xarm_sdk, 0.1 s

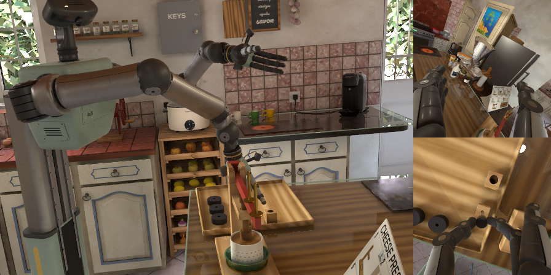R 603 64 111, 15 11 -98, 66 -75 2, 16, tips 0 -19 145, 23 86 142, 0 15 146, -23 90 139. L 694 149 564, 85 -51 -7, -44 -79 44, 126, tips 0 76 145, 23 -74 147, 0 -74 147, -23 -74 147. Base. Camera 846 -1233 675, -26 93 -26, 97 25 -7
right.set_servo_cartesian([602.8, 63.8, 110.6, 178.8, -10.7, 41.8])
right.set_gripper_position(109)
right.move_thumb(0.0, -18.7, 144.6)
right.move_index(23.0, 86.4, 141.6)
right.move_middle(0.0, 15.1, 146.0)
right.move_ring(-23.0, 90.2, 139.2)
left.set_servo_cartesian([693.9, 149.2, 564.4, 98.8, -63.7, 51.0])
left.set_gripper_position(850)
left.move_thumb(0.0, 75.7, 144.9)
left.move_index(23.0, -74.1, 146.5)
left.move_middle(0.0, -74.1, 146.5)
left.move_ring(-23.0, -74.1, 146.5)
base.move(0.0, 0.0, 0.0)

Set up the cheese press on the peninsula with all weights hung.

right.set_servo_cartesian([602.9, 63.4, 131.7, 178.9, -10.6, 41.9])
right.set_gripper_position(10)
right.move_thumb(0.0, -6.5, 140.1)
right.move_index(23.0, 89.2, 139.2)
right.move_middle(0.0, -3.3, 138.5)
right.move_ring(-23.0, 87.2, 141.2)
left.set_servo_cartesian([694.0, 149.0, 564.3, 99.0, -63.7, 50.9])
base.move(-0.1, 0.0, 0.0)
